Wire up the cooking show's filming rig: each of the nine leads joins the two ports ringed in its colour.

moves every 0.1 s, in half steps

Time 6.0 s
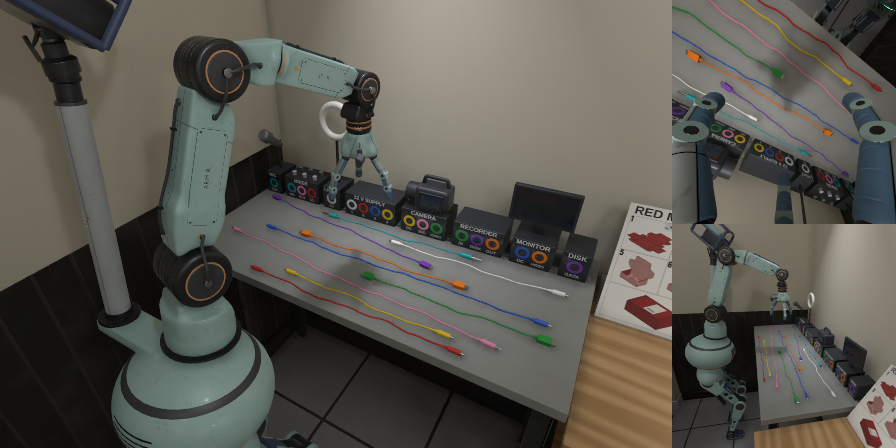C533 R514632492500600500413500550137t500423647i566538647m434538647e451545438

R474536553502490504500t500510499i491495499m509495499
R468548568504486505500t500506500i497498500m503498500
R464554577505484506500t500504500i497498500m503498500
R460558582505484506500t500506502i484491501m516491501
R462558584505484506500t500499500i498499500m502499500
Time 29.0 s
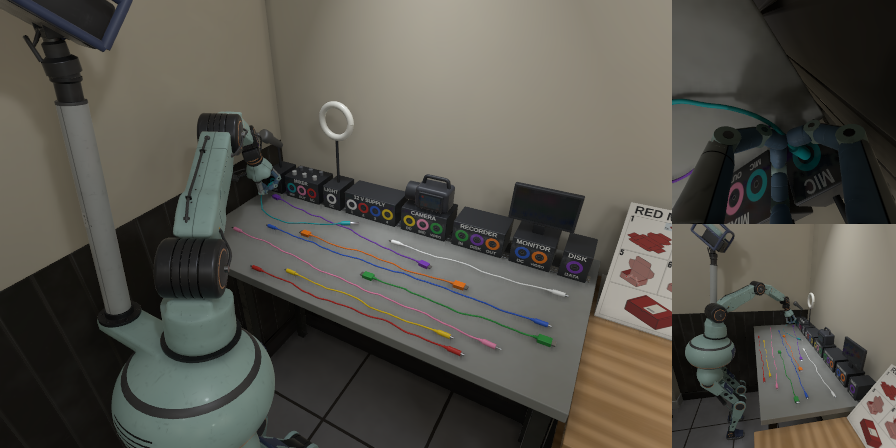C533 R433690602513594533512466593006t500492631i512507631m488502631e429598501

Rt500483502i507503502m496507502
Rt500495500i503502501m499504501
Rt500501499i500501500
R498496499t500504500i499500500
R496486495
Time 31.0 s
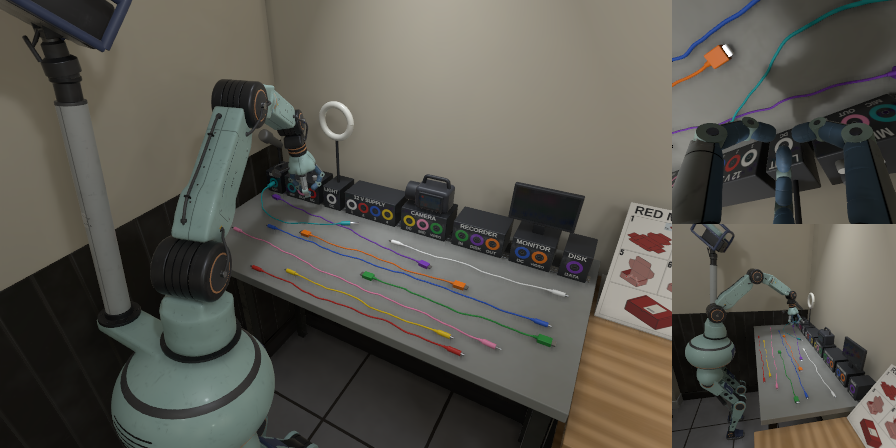C533 R477675564515599507497494600020t500482633i516509633m484509633e450575484

R591510452487494498500
R582516458490496497500
R566522464494498498500
R549522473
R533518482
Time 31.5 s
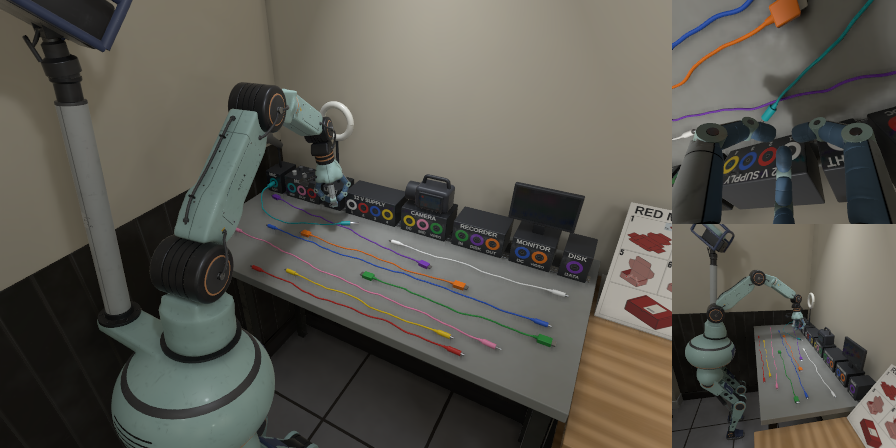C533 R497679553516599500493501600020t500482633i516509633m484509633e459577483

R518512488
R509506494
R504502498
R503502500
hold
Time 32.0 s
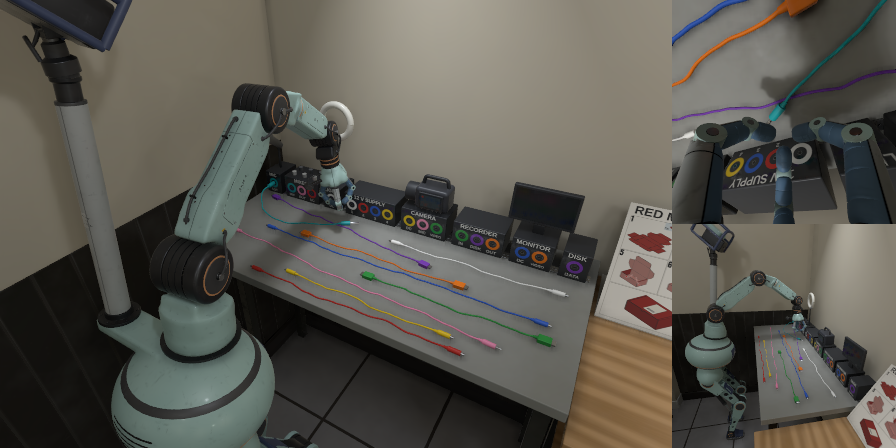C533 R500681552516599500493502600020t500482633i516509633m484509633e460577482

hold
hold
hold
R505506494500502503500t500496500i504502500m496502500
R509514484501504506500
R518528471502506511500
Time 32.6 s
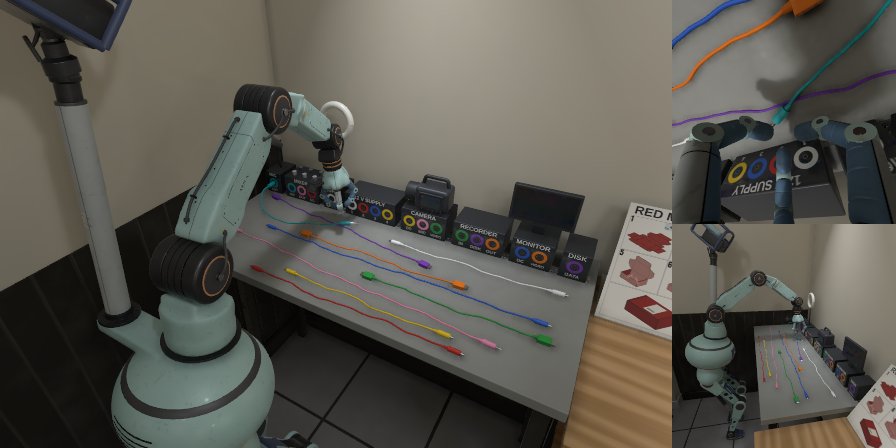C533 R502683549513599500495501600027t500478633i519511633m481510633e462578482

R525540459501510516500m498501500
R527546455502510518500
R525548462501510516500
R516542474500506510500
R504532491
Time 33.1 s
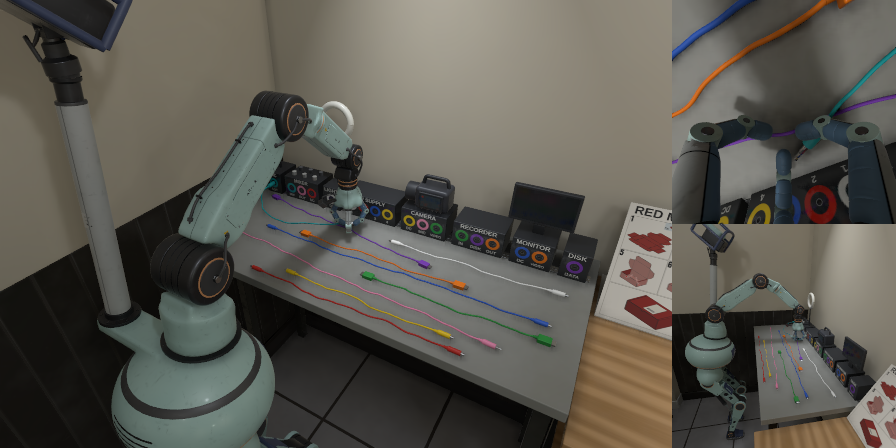C533 R507695540500600500503500600029t500478633i520511633m480511633e470581481

R500524497
R500518500
R497508500
R491504499
R482502497
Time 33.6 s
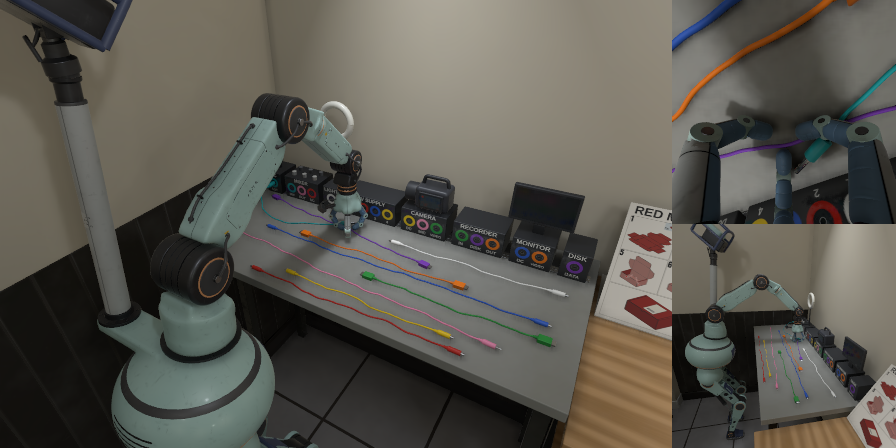C533 R506699540501600500502500600029t500478633i520511633m480511633e470583482

R476500495
R472500495
R470500493
R469500492
R469500492
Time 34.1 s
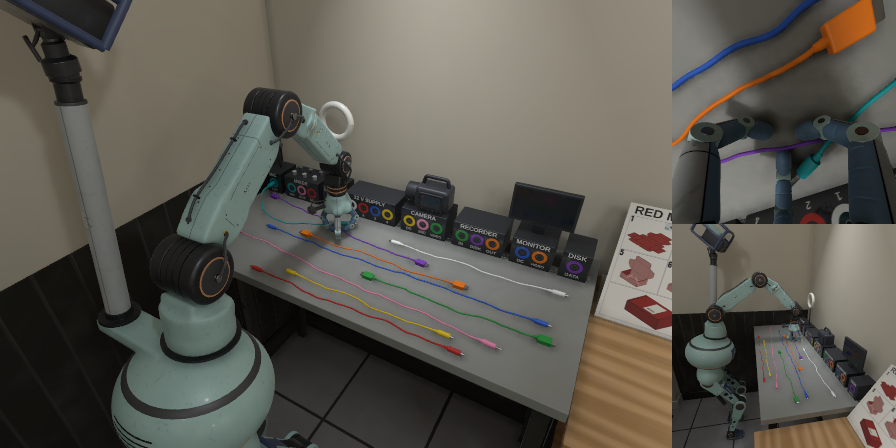C533 R498699538501600500502500600029t500478633i520511633m480511633e467579481

R472500495
R476498495
R488494496m501501500
R500486500
R503478502
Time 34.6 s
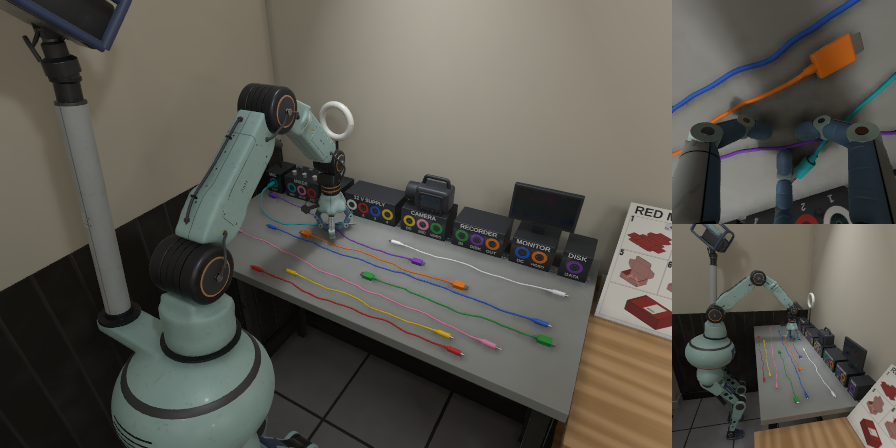C533 R494697537501600500502500600029t500477633i520511633m480512633e464577480

R504468505
R510458524500496493500m500499500
R514454542499490484500
R515456551497488483500
R516462546499490484500
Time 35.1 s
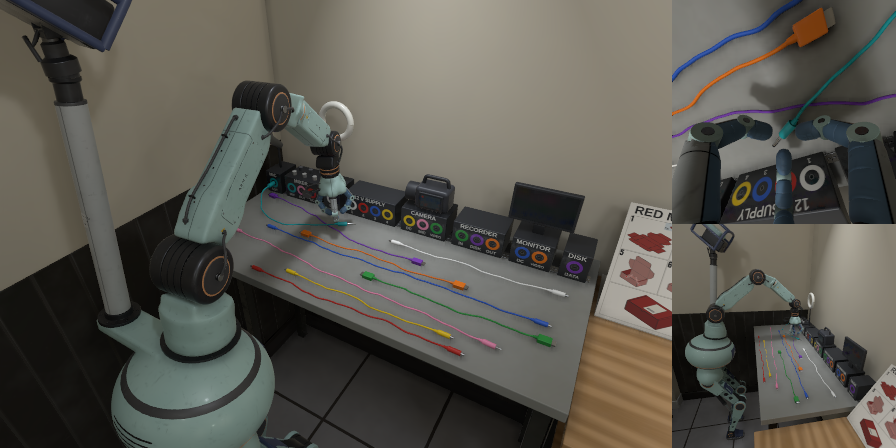C533 R498685546511599500496501600029t500477633i520511633m480511633e462575480

R513472537498494489500
R508480523499496492500
R505488514501496496500
R503494507
R502498504
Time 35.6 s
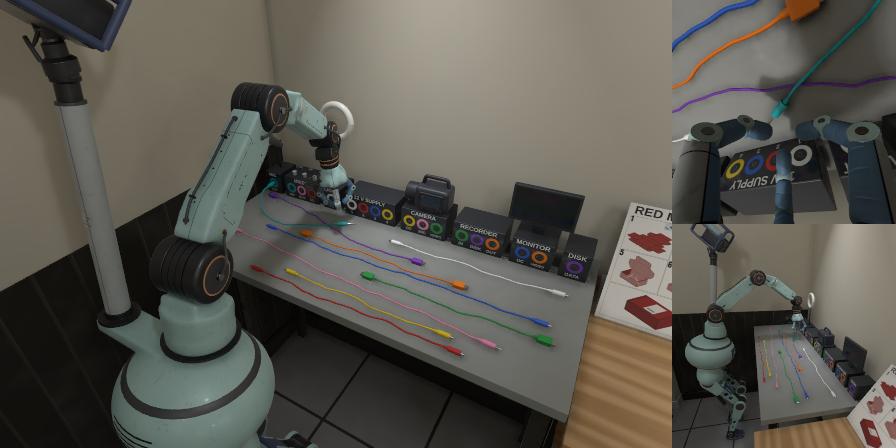C533 R500681551516599500492501600029t500477633i520511633m480511633e460577482

hold
hold
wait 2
R497508498
R494520498500500497500
R490538497
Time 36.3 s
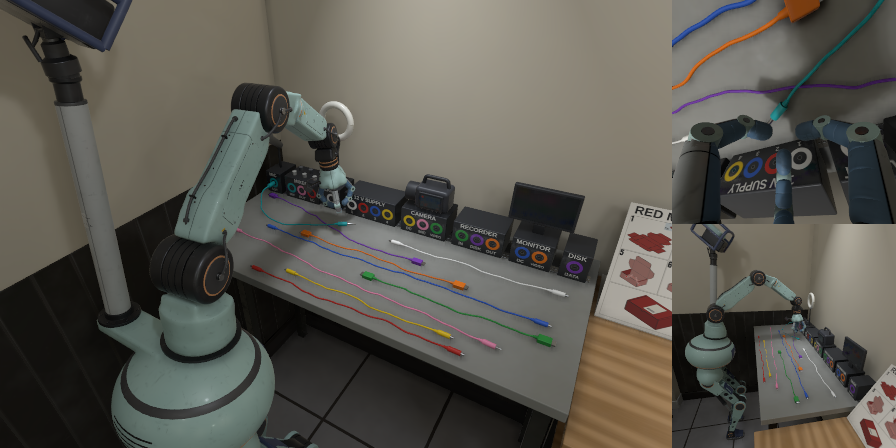C533 R499683551516599500492502600029t500477633i520511633m480511633e460577482

R488552496
R490552497
R492546497
R496534499
R498524499
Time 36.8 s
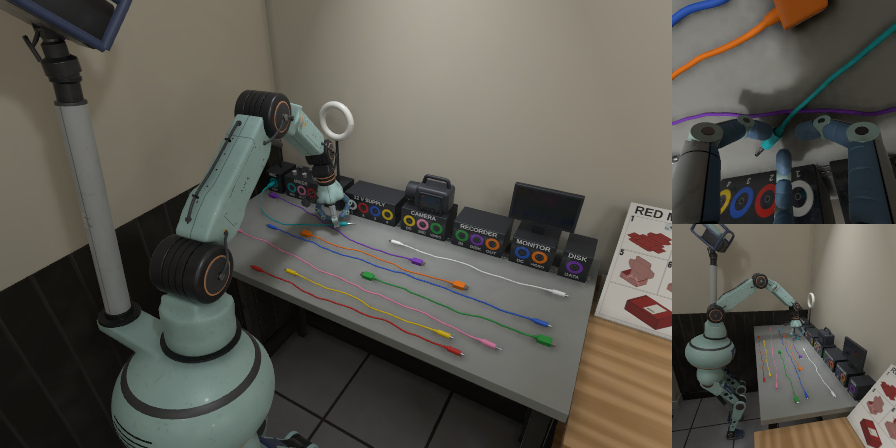C533 R497696550517599499492502600029t500477633i520511633m480511633e461582486

R500516500
R502512501
R500510500
R500508500
Ri501501501
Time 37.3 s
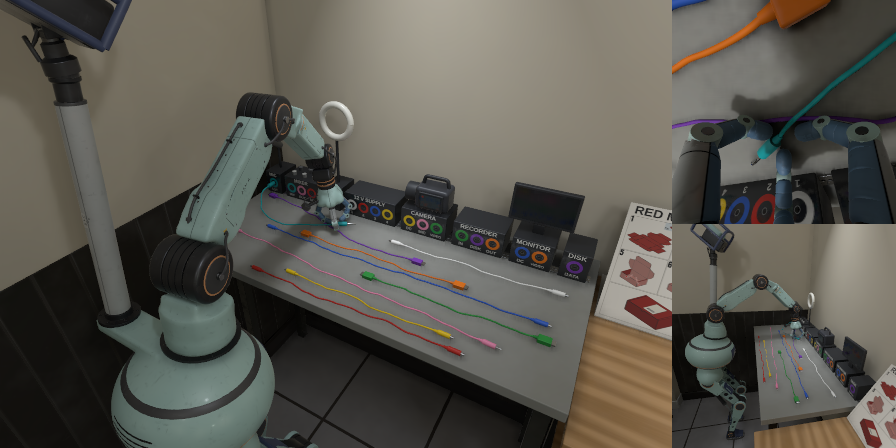C533 R497698550517599500492501600028t500477633i519510631m480511633e461584487

hold
Rt500500499i501502502
hold
Rt500505500i497499502m504498500
hold
Ri497499501m504498500
Rt500504500i496498501m504497500
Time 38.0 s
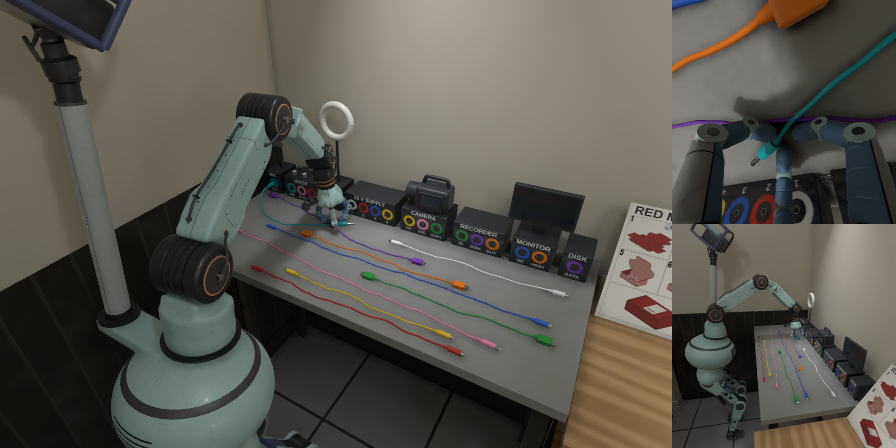C533 R496698551516599500492501600021t500482633i517509632m484509633e461584487

Rt500504500m504497500
Rt500504500i496498501m504497500
Rt500499500i496498501m501500500
R501506498
Ri497498501
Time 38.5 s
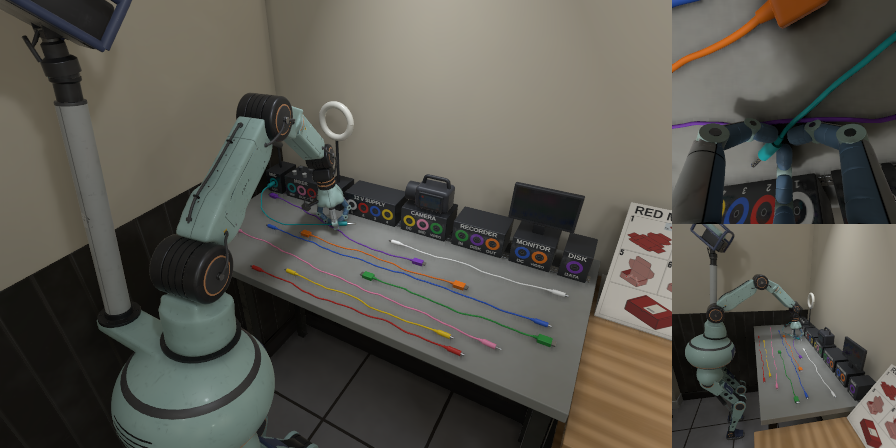C533 R497699551517599500492501600014t500484633i511506631m487508633e461584487

Ri497498501
Ri497498501
Ri497498501
Ri497498501
Ri497498501
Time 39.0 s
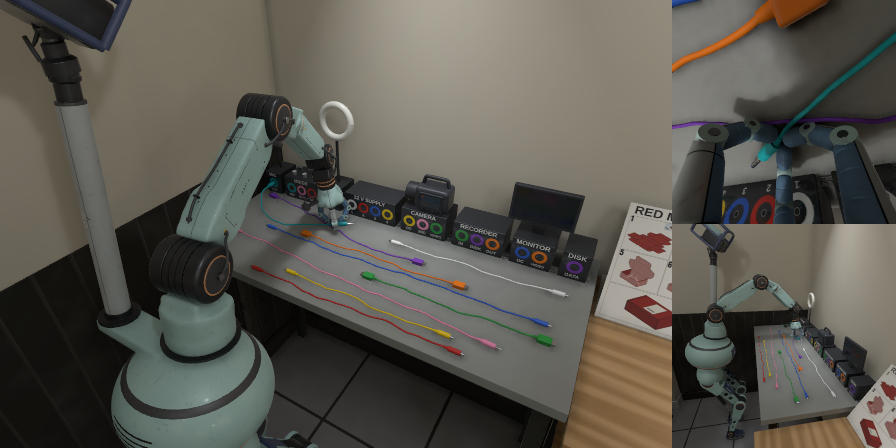C533 R497699551517599500492501600010t500484632i506504632m487508633e461584487

Ri497498501
Ri497498501
Rt500504498i496498497m506496496
Rt500513492i487492487m516490487
Rt500520486i479488476m523486478
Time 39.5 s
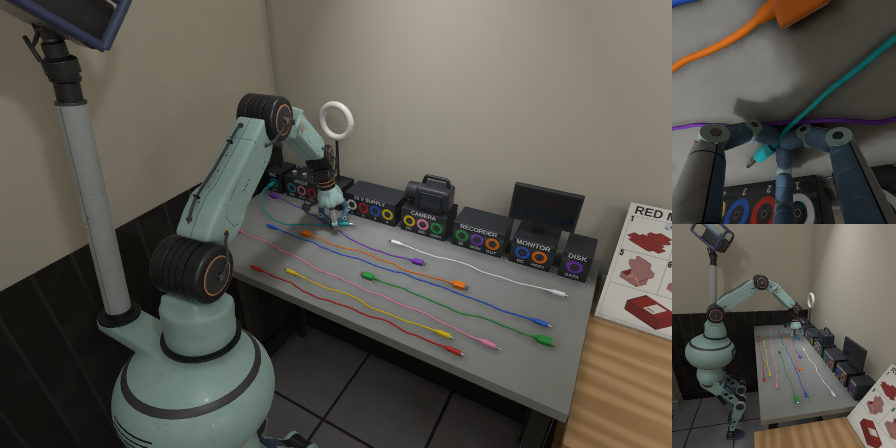C533 R497699550517599500492502600001t500487631i503502630m492505629e461584487

Rt500519486i479487476m521488480
Rt500514491i483490484m516491487
Rt500513492i484490485
R500500500
R500494500i483490484
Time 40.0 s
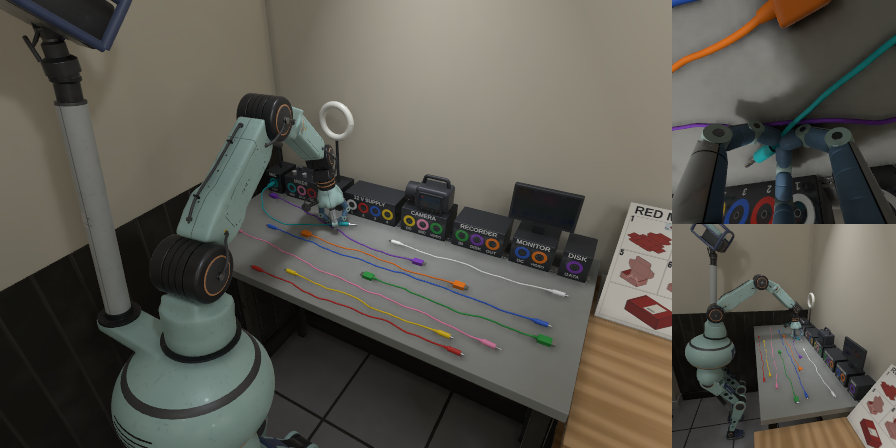C533 R497699550517599500492502600000t500488631i502502631m492505630e461584487

R500486500
R500478500t500514490
R500468500
R500450500
R500438500
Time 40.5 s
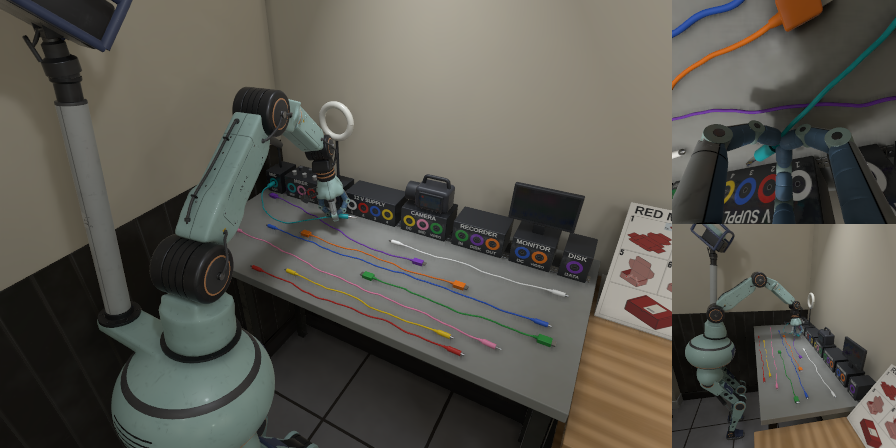C533 R497689550517599500492501600000t500488631i502502631m492505630e460580485

R500436500
R500442500
R500456500
R502470501
R500486500
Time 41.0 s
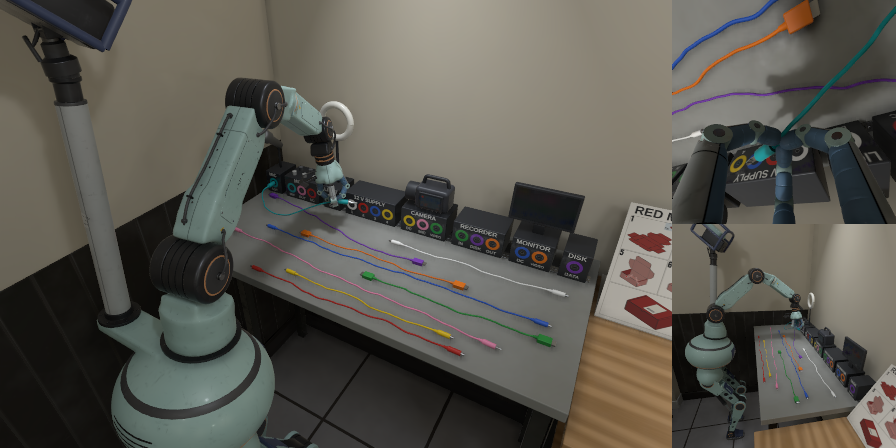C533 R497677550517599500492501600000t500488631i502502631m492505630e458574480

R500492500
hold
hold
R500500500
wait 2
R493500503500496500500
R485500507500490500500
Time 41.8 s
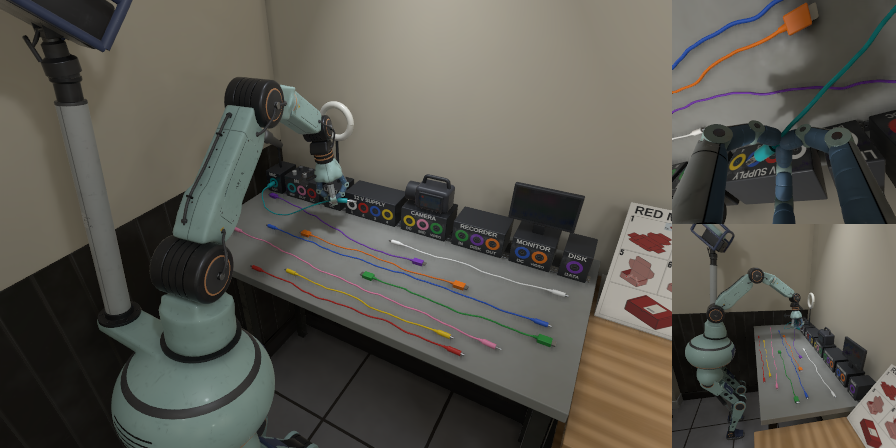C533 R496676551517599500490502600000t500488631i502502631m492505630e458573480

R475500511500484500500
R462500515499478502500
R452500519499472502500
R444502523502466501500
R438502524502464501500
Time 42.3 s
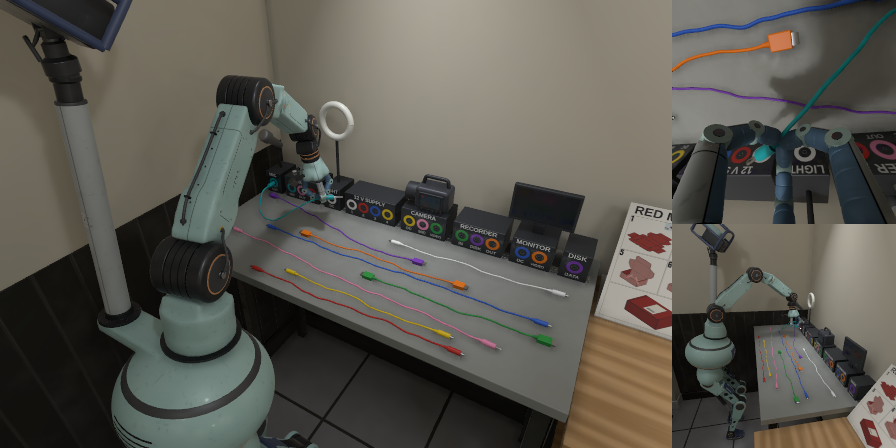C533 R483677556516599504465501594000t500488631i502502631m492505630e453572481

R438500524500464500500m517490486
R437500526500464500500
R438502524500464500500
R438502524500464500500i482489483
R438502524501464498500
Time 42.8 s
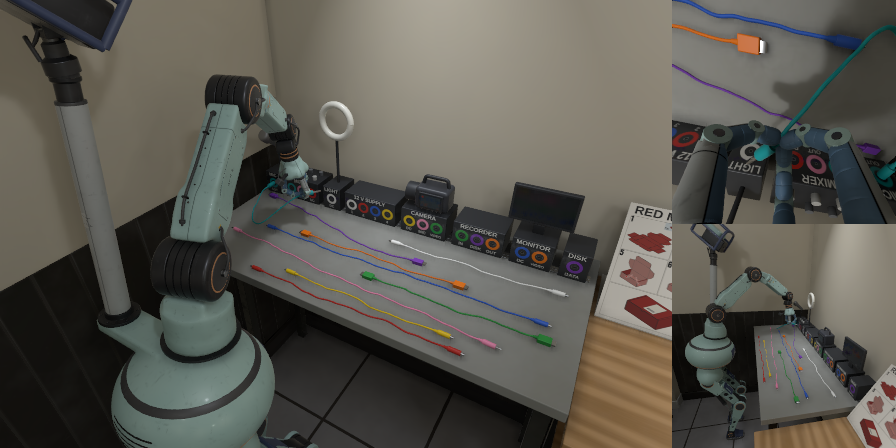C533 R466677563514599509436502577000t500488632i502502631m492504631e446572483

R438500524501464498500
R438500524501464498500
R440500526501464498500t500515490
R440502526501464498500
R438502524502464497500m517490485
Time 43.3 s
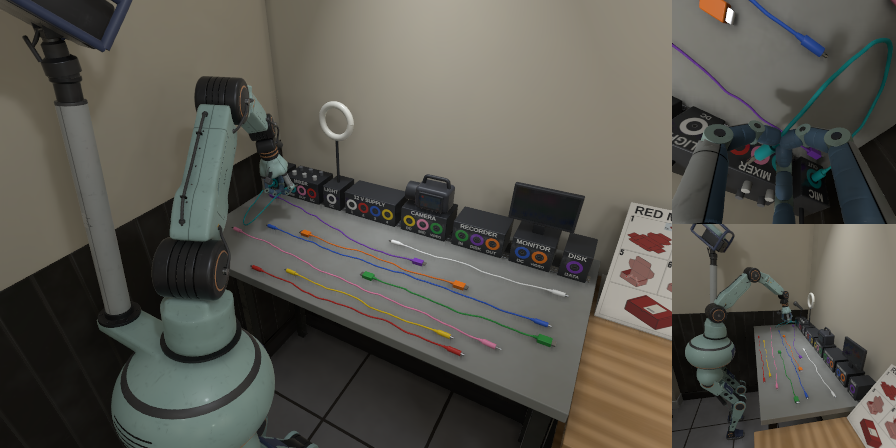C533 R449677569512598514414504550000t500488632i502502631m492505631e439573485

R442506525502466497500
R453520528502470497500t500515489
R466534530501476498500
R485544524500486500500
R500548520
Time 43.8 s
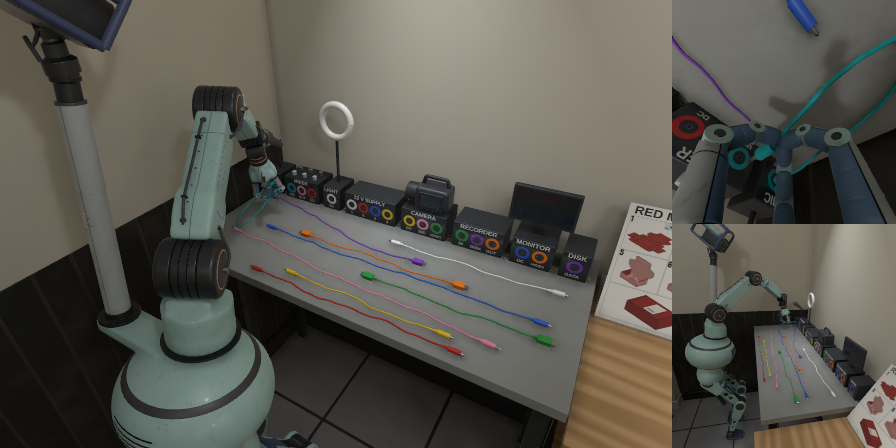C533 R440685576511598517405505531000t500489632i502502631m492505631e435579490

R507540515
R507528507
R505516504
R503508502501500498500
hold
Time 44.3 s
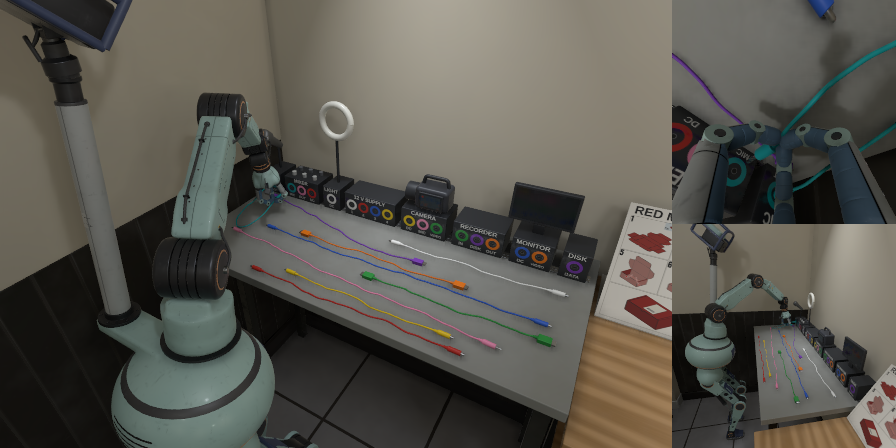C533 R441691579511598518405505531000t500489632i502502631m492505631e435584494

hold
R500500500
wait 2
R506498509
R510498517503504500500
R515498521506506499500
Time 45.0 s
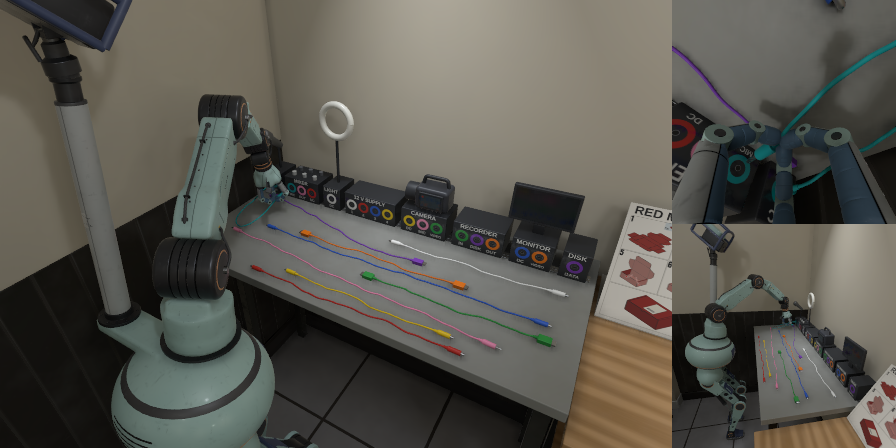C533 R443690581512597519406505533000t500489632i502502631m492505631e435585494

R515498521506504499500
R512498518504502498500
R508498513
R504500508
R503500507
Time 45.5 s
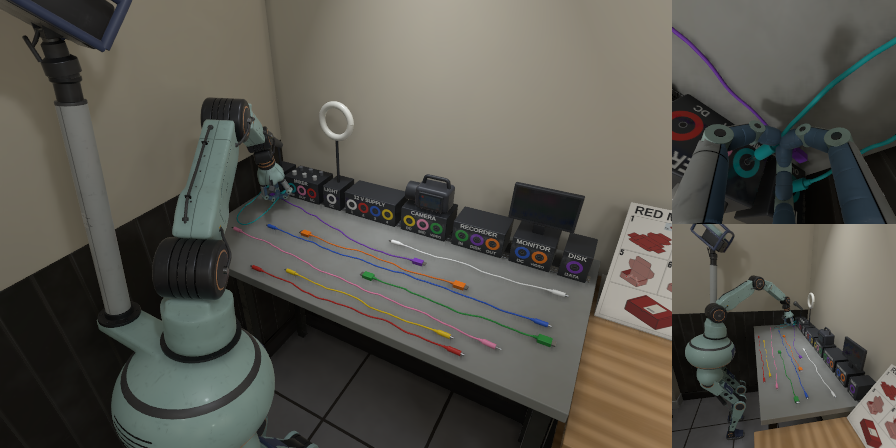C533 R445690585513597521406505534000t500489632i502502631m492505631e436588496

R501500506
R502502504
R502502504
R504500505
hold
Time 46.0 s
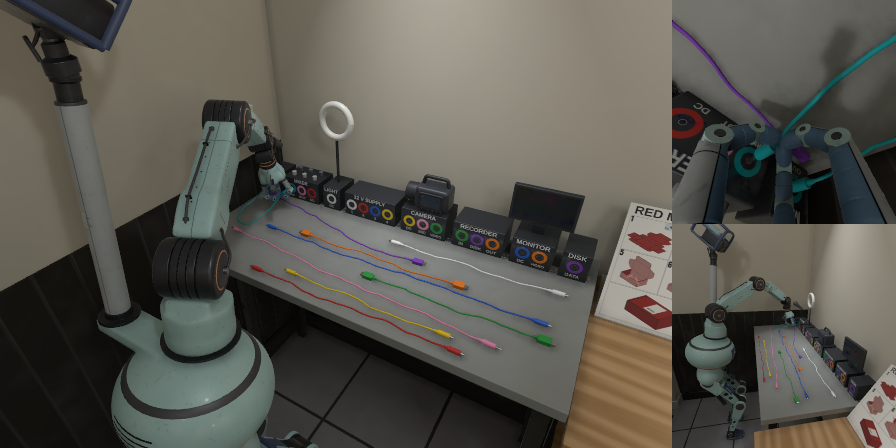C533 R446690586513597521406505534000t500489632i502502631m492505631e436589496

R500500503
R502500501
hold
R500500500
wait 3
R500500503
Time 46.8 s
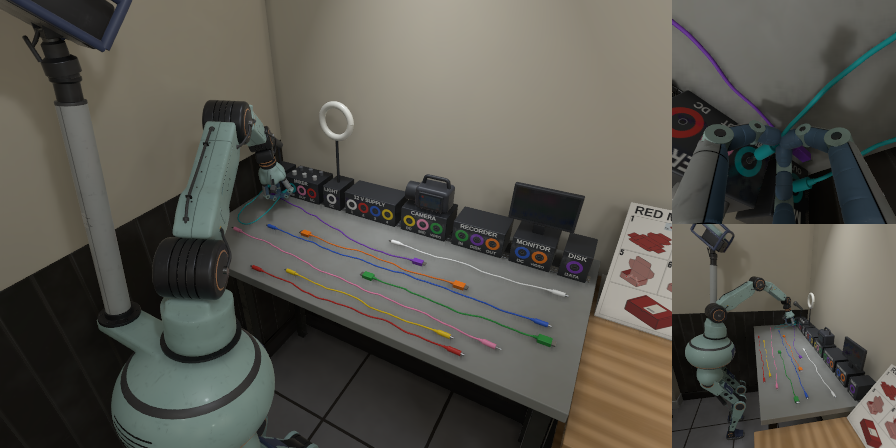C533 R446690586513597521406505534000t500489632i502502631m492504631e437589496

R504500505
R505500506
R506500509
R506500512i481489482
R508500513501500498500t500516488i479488479m519489482
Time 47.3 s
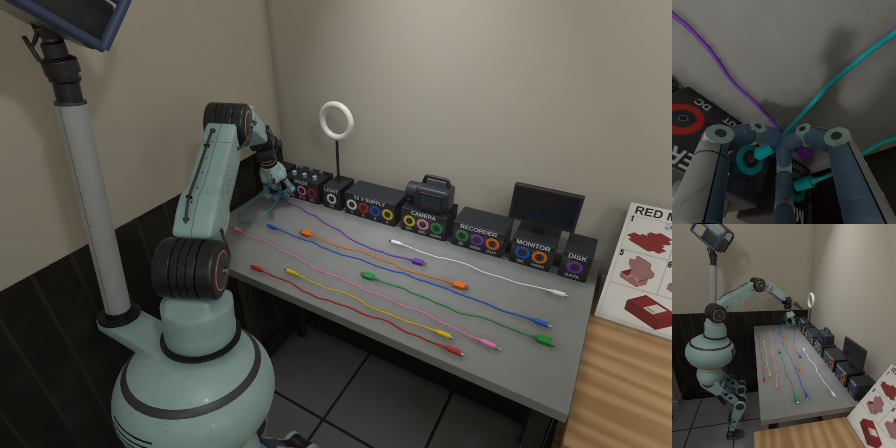C533 R447690588513597521406505534000t500489632i503502631m493505631e437591497

R511498513t500518486i477487476m521487479
R509498511t500520484i475486472m523486476
R507500510503500500500
R509500514
R510500517i475486472m522486475
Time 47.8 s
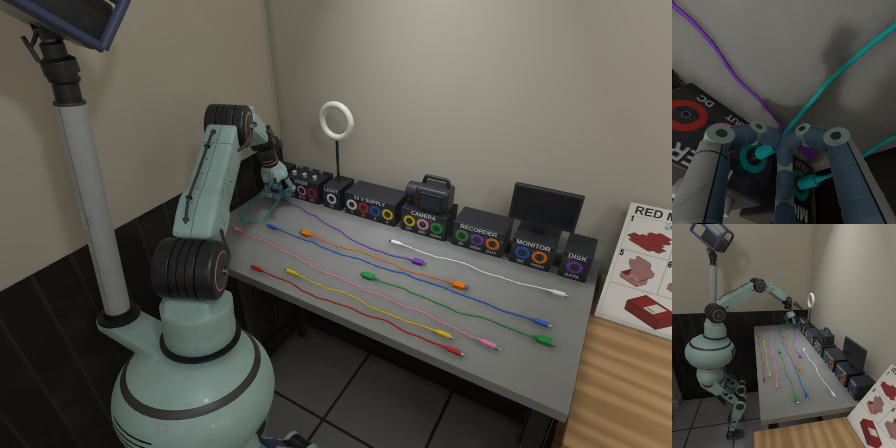C533 R448690589514596522406506534000t500490632i503501631m494505631e437592498

R512502518503500500500
R512502521504500498500
R514500522
R514500525
R517500527503500500500
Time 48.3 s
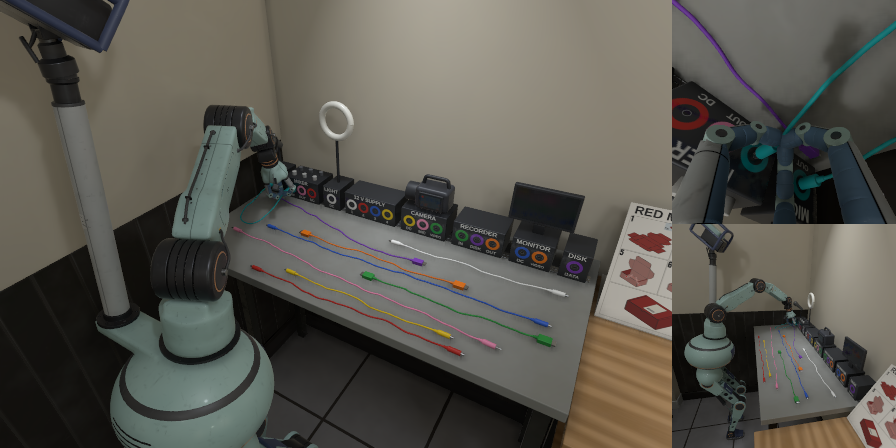C533 R448690590515596523406506534000t500490632i503501631m495505631e437593498

R517500527
R516500526503500500500
R509500519
R510500520
hold
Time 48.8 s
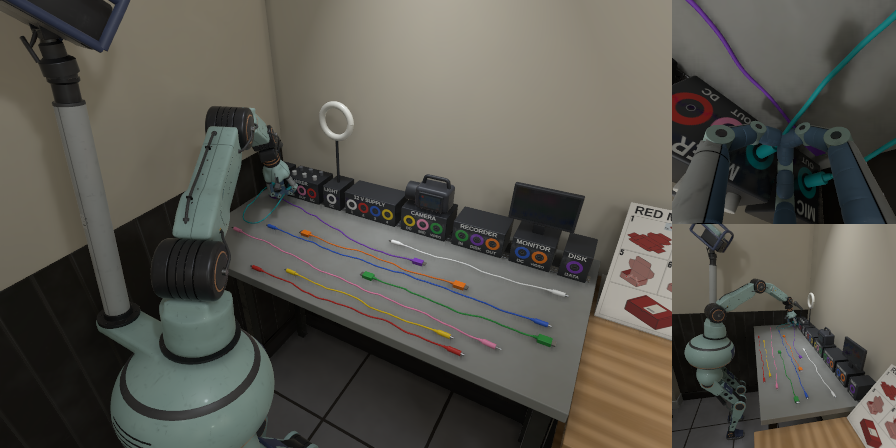C533 R450690592516596525406506534000t500490632i503501631m495505631e437594499

Rm521486475
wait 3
R507500517
R507500515
R505500511
R503500507
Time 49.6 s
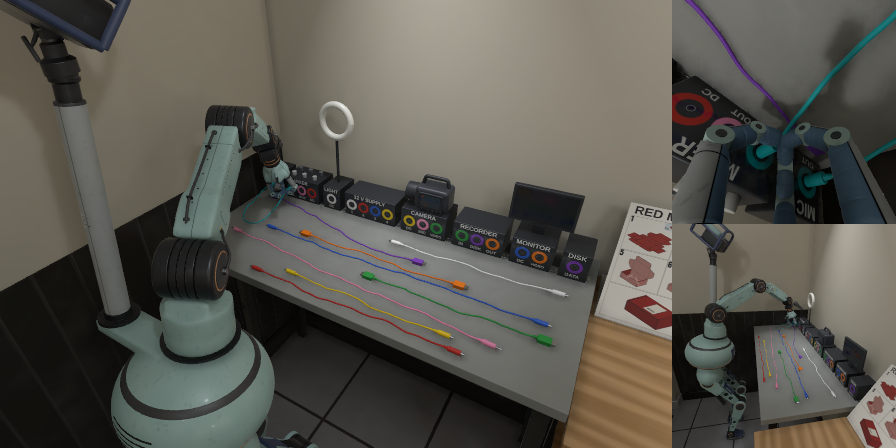C533 R450690592516595525406506534000t500490632i503501631m495505631e437593498

R499500504
R499500502
R498500499
R497502498
Rt500520483
Rt500518486i476487475m520487478
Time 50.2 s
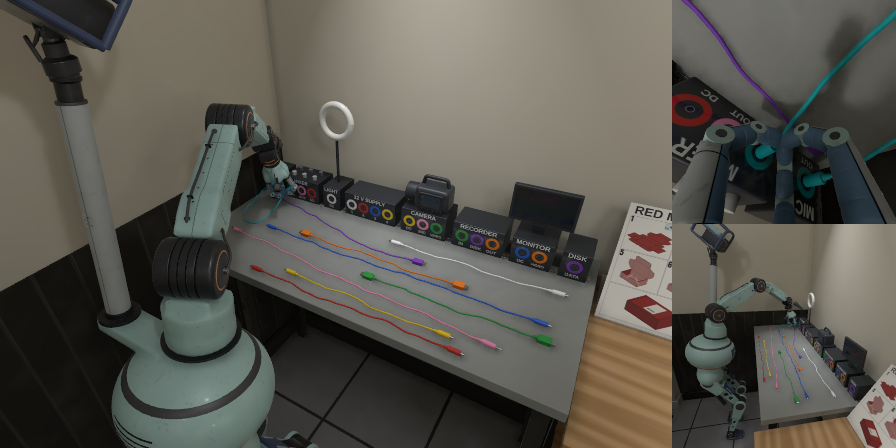C533 R449690591516595526406506534000t500490632i502500632m494504631e437592498

Rt500520483i475486471m522486474
Rm523486474
hold
hold
Rt500518485i479488475m519487477
Rt500508493i492495489m508493489
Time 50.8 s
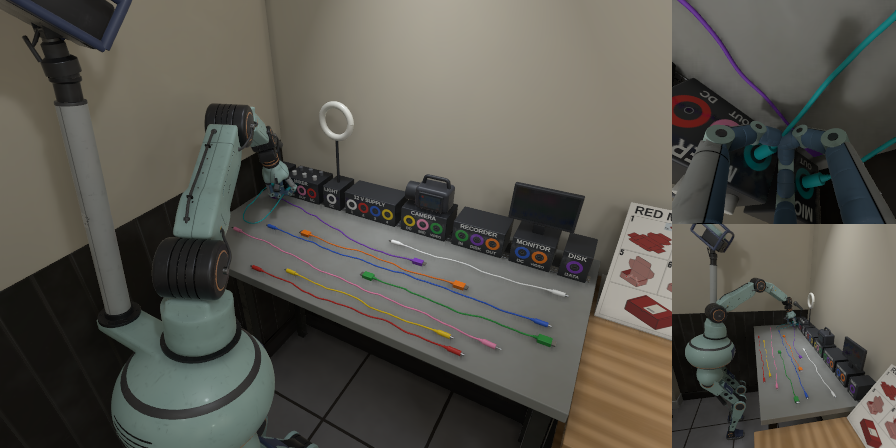C533 R449690591516595525406506534000t500490632i500500631m496505631e437592498

Rt500496499i509505499m494501499
Rt500492501i516509502m489503502
Rt500492502i518511503m490503502
Rt500493502i518510503m494501501
Rt500497501i508504502
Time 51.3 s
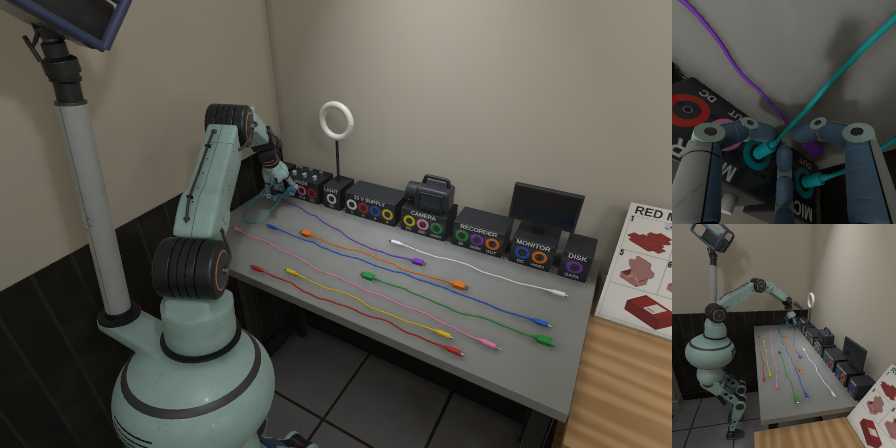C533 R449690591516595525406506534022t500480633i518510632m485509632e437592498

Rt500501500i501500500
R500494497i497498500
R497486493t500501500
R492472487
R485460479
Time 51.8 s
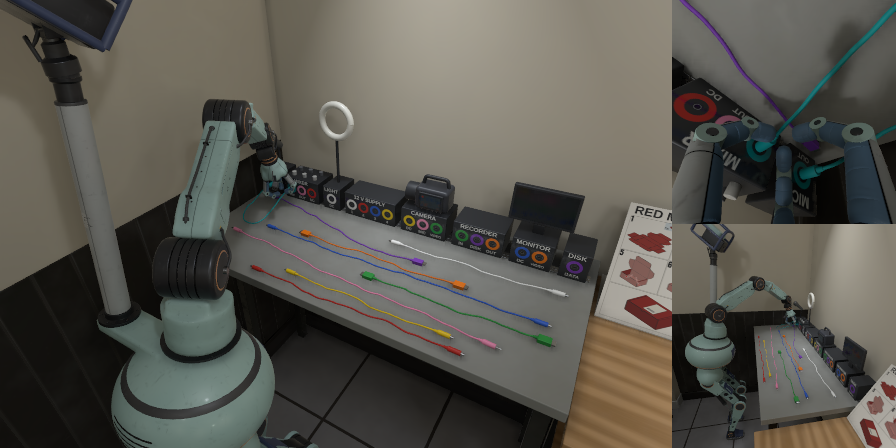C533 R448686589516595526406506534020t500481633i516509632m485509632e437589496

R486448468
R493442451497500500500
R520448441496498502500
R559470439494496505500
R584490442494494508500
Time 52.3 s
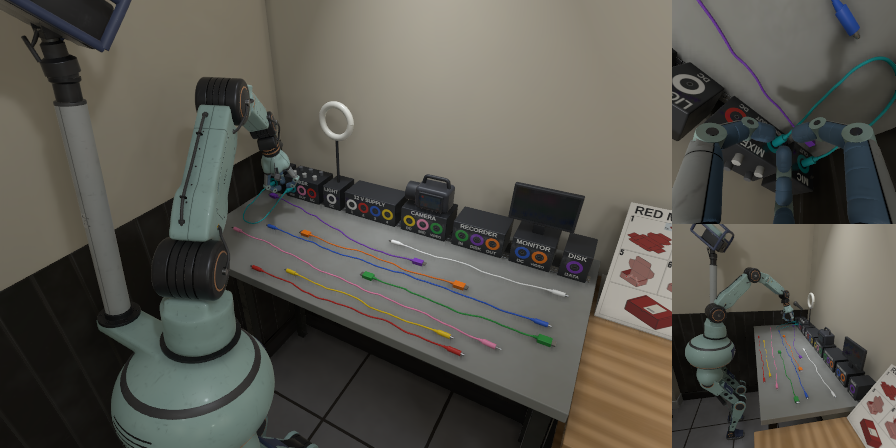C533 R455674575513596524405505532020t500481633i516509632m485509632e440573485

R593498446494494508500
R594500445493494507500
R595502443493492507500
R594500445495494506500
R597500444495494506500
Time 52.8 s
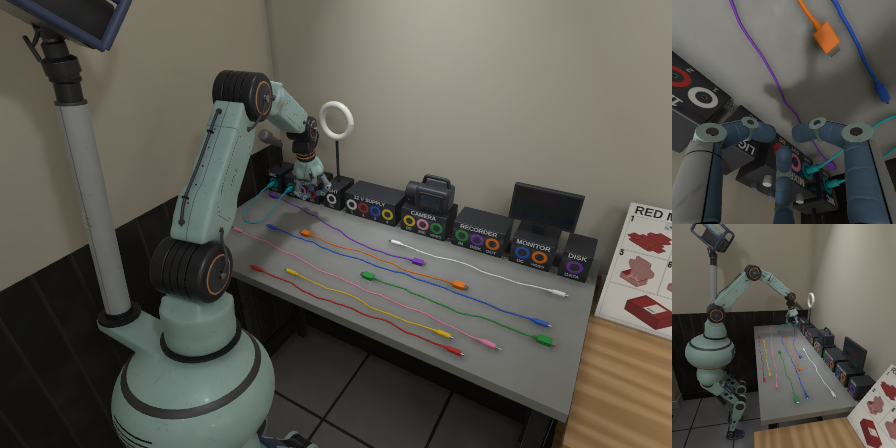C533 R480674559505598519403499526020t500481633i516509632m485509632e453569478

R594500445493494507500
R594502445493494507500
R594502445495494506500
R597502444495492506500
R596500446495492506500
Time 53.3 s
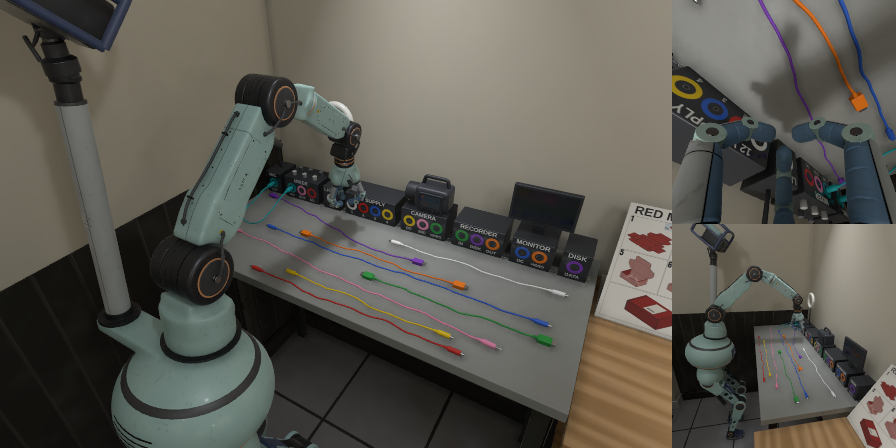C533 R507675544496599514402494519020t500481633i516509632m485509632e466570473

R594502445495494506500
R594502445495494506500
R594502445494494508500
R594504445495494506500
R593510446496494505500
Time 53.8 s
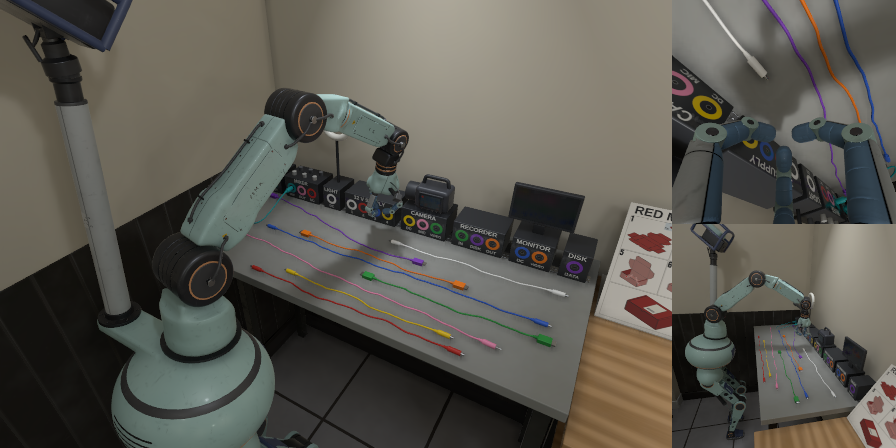C533 R532676529489599510402488514020t500481633i516509632m485509632e481577469

R582518451496496505500
R568524458
R551524470
R530516482
R518510488
